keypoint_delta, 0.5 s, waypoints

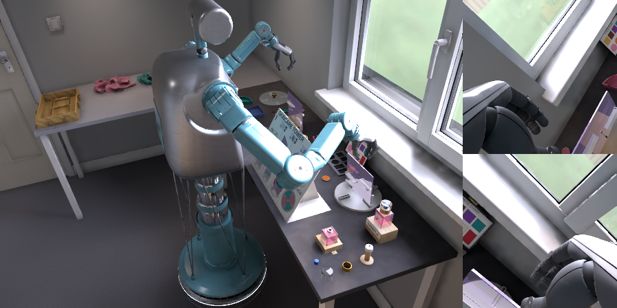R 429 889 1161, 7 100 1, 96 -7 28, 21, tips 15 29 125, 21 65 126, 4 65 125. L 202 780 1790, -1 100 1, -100 -1 5, 29, tips 15 -25 124, 21 -69 125, 4 -69 125. Base. Camera 1844, -5 58 81, 100 8 0

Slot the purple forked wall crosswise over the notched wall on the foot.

R500500500496501499504500501t500500500i500500500m500500500 L538507469508500488497499515t500500500i500500500m500500500 B500500500
